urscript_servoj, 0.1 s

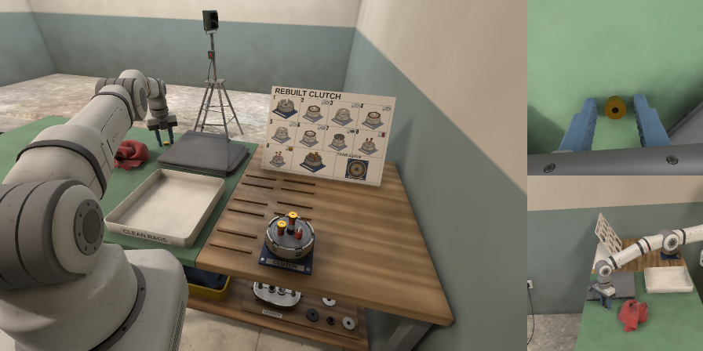R joints -7 81 26 0 72 -20, 822 93 836, 1 0 -100, 46 -89 0, 36. Torso joints 535. Base. Camera -155 -242 1333, 82 -7 -57, -7 -100 3
servoj([-0.1211, 1.4171, 0.4560, 0.0020, 1.2605, -0.3540])
rq_move(171)
set_torso([0.535])
set_base([0.000, 0.000, 0.0000])

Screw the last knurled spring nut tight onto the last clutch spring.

servoj([-0.1212, 1.4208, 0.4513, 0.0012, 1.2613, -0.3535])
rq_move(254)
set_base([0.000, 0.000, 0.0001])
